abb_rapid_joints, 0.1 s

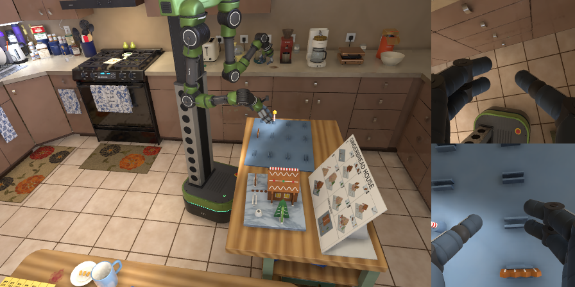R joints 2 -17 124 50 -82 63, 474 -124 124, 65 17 -74, 24 -97 -1, 43, tips 0 -30 145, 12 29 146, -12 29 147. L joints 61 -6 137 11 -99 109, 228 574 205, -26 48 -84, 95 -1 -30, 24, tips 0 21 145, 12 -20 147, -12 -20 146. Torso joints 752. Base. Camera 833 -1500 942, -38 72 -57, 90 43 -6
T_ROB_R: MoveAbsJ [2.0,-17.0,124.0,50.5,-81.9,62.7], vmax, fine, tool0;
T_ROB_R: g_MoveTo 42.5;
T_ROB_R: Set_thumb [0.0,-30.4,145.2];
T_ROB_R: Set_index [11.5,29.1,146.4];
T_ROB_R: Set_middle [-11.5,29.4,146.6];
T_ROB_L: MoveAbsJ [60.8,-5.8,137.0,10.8,-99.3,108.9], vmax, fine, tool0;
T_ROB_L: g_MoveTo 23.9;
T_ROB_L: Set_thumb [0.0,21.0,145.3];
T_ROB_L: Set_index [11.5,-19.6,146.9];
T_ROB_L: Set_middle [-11.5,-20.3,146.3];
Set_torso [752.1];
Set_base [0.0,0.0,0.0];

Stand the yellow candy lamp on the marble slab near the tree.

T_ROB_R: MoveAbsJ [-3.8,-17.9,123.6,53.9,-84.2,54.5], vmax, fine, tool0;
T_ROB_R: g_MoveTo 43.0;
T_ROB_R: Set_index [11.5,29.9,146.2];
T_ROB_R: Set_middle [-11.5,29.6,145.9];
T_ROB_L: g_MoveTo 24.2;
T_ROB_L: Set_thumb [0.0,21.6,145.4];
T_ROB_L: Set_index [11.5,-19.5,146.8];
T_ROB_L: Set_middle [-11.5,-20.4,146.3];
Set_base [0.0,-0.2,0.0];
